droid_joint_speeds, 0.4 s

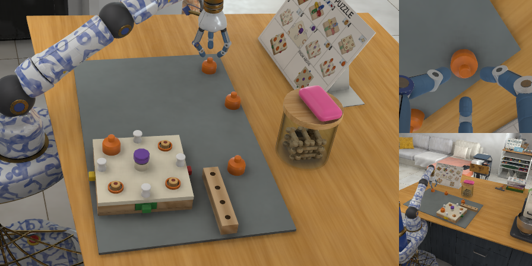R joints -9 54 16 33 -14 90 5, 674 151 86, 7 2 -100, 97 22 7, 43, tips 0 -29 147, 25 15 147, -26 15 146. Torso joints 432. Base. Camera 13 -1401 1152, 30 71 -64, 94 -32 9

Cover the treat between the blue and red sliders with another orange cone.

[-0.01, 0.04, -0.01, -0.03, -0.01, 0.00, -0.01, 0.70, 0.000, 0.000, 0.000, 0.000, 0.000, 0.000, 0.000, 0.000, 0.000, 0.000, 0.000, 0.000, 0.000]
